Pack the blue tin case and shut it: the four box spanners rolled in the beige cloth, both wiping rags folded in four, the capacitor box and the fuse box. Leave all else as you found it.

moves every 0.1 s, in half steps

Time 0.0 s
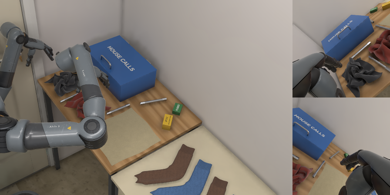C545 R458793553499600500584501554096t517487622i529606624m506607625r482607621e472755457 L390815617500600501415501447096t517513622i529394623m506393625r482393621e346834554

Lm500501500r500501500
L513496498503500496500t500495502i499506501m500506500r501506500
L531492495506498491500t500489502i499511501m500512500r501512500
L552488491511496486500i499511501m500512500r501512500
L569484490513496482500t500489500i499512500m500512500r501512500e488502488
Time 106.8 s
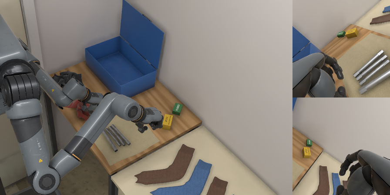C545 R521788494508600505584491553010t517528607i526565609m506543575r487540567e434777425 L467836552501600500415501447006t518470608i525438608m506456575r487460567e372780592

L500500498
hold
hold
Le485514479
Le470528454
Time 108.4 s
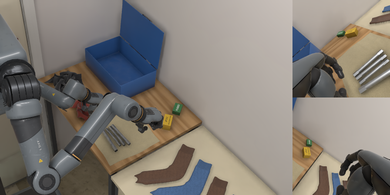C545 R521789494508600505584491553010t517528607i526565609m506543575r487540567e434777425 L467836552501600500415501447015t517474613i526430618m506456584r487461571e362788574

Lt500536509i503468507m500444542r497452552
Lt501526503i502477499m500449524r495437537
Lt501514499m500466505r496448512
Lt500506499m500485499
Lt500503499r499489498
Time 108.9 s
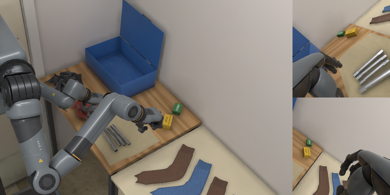C545 R521789494508600505584491553010t517528607i526565609m506543575r487540567e434777425 L467836552501600500415501447096t517511622i529394623m506396625r482397622e362788574

hold
Rt500496505i500505507m500500506r500499502
Rt499485513i501518515m500505522r500499516
Rt500474516i503533515m500527543r500514541
Rt500465509i503533507m500552543r497544552
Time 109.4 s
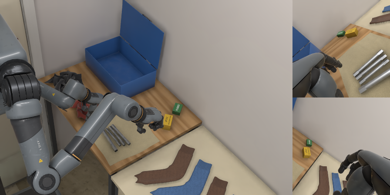C545 R521789494508600505584491553035t516514620i527584624m506548598r487539584e434777425 L467836552501600500415501447096t517513622i529394623m506393625r482393621e362788574

Ri502520500m500558527r495559538
Ri501509498r496552515
Rt500494499m500519500r498526502
Rm500506499r499514498
hold
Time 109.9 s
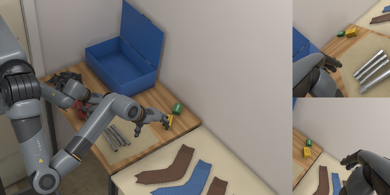C545 R521789494508600505584491553096t517488622i529606623m506606625r483602623e434777425 L467836552501600500415501447096t517513622i529394623m506393625r482393621e362788574

R497504504 L500500502t500490502i499508502m500504500r500504500
R489516514500498502500 L496498509500498500500t500485502i499514501m500510500r501510500
R479532527 L491496517500494500500t500484501i499515501m500512500r501512500
R471544539498498502500 L488494524500492500500t500488500i499511500m500512500r501512500
R465554549497498504500 L487492528500490500500t500490500i499510500m500512500r501512500
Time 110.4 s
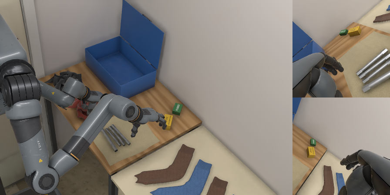C545 R517795500506600504584493554096t517487622i529606623m506607625r482607621e432778427 L466835555501600500417501444072t517496624i528410625m506405624r483405621e360788575

R465556551497498504500 L487492530500490500500t500488500i499512500m500512500r501512500
R462558552497498504500 L487494530500490500500t500492500i499511500m500512500r501512500
R465558551497498504500 L487492530500490500500t500495500i500505500m500512500r501512500
R463558550499498504500 L487492530500490500500t500497500i500505500m500505500r500505500
R463556550499498504500 L487492530502490502500m500505500r500505500
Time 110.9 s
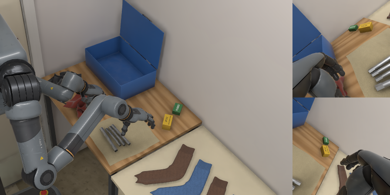C545 R507811514502600502583497556096t517487622i529606623m506607625r482607621e428783434 L462833563501600500423500436046t517485624i526422625m506423625r485423621e356788576

R463556550497498504500 L487494530502490502500t500497500r500502500
R465556551498498502500 L487492528500490500500t500499500m500501500
R463558550500498502500 L487492530500490500500t500495499i500504499m500502499
R461556550 L487492530500490500500t500499500i500500499m500501500
R461554550 L487494530500490500500t500499500i500499500e490496510
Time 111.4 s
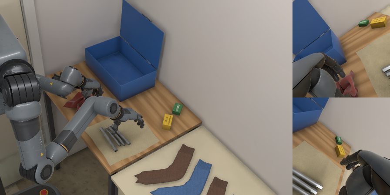C545 R497826528500600500582500557096t517487622i529606623m506607625r482607621e424786442 L459831572500600500430500429038t517481623i526427624m506425624r485425621e353788576

R461554550 L487492530500490500500m500499500
R461556550 L487492530500490500500
R464562544 L487492528502490500500
R471564536 L487492528502492500500
R484556520 L490496523500494500500
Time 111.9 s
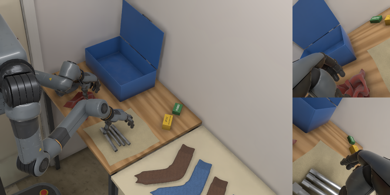C545 R487841539500600500582500557096t517487622i529606623m506607625r482607621e419789451 L455829579500600500436500423040t517482624i526425625m506425624r485425621e350787578

R495542505 L493498515500494500500
R498522500 L497496508
hold
R500500500
R500500500
R500502500
